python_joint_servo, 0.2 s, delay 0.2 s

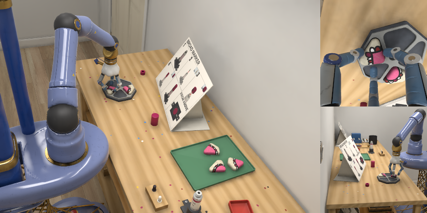R joints -76 45 -31 94 28 49 30, 358 406 41, 1 0 -100, 100 6 1, 45, tips 0 -30 146, 26 16 146, -26 16 146. Torso joints 500. Base. Camera -48 -885 1053, 37 68 -64, 91 -40 10
arm.servo_j([-1.323, 0.779, -0.545, 1.641, 0.494, 0.860, 0.516])
arm.gripper.move(0.045)
arm.move_thumb(0.000, -0.030, 0.146)
arm.move_index(0.026, 0.016, 0.146)
arm.move_middle(-0.026, 0.016, 0.146)
torso.move(0.500)
base.move(0.000, 0.000, 0.000)

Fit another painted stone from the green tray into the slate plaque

arm.servo_j([-1.314, 0.636, -0.594, 1.728, 0.429, 0.907, 0.481])
arm.gripper.move(0.084)
arm.move_thumb(0.000, -0.051, 0.147)
arm.move_index(0.044, 0.025, 0.146)
arm.move_middle(-0.045, 0.025, 0.147)
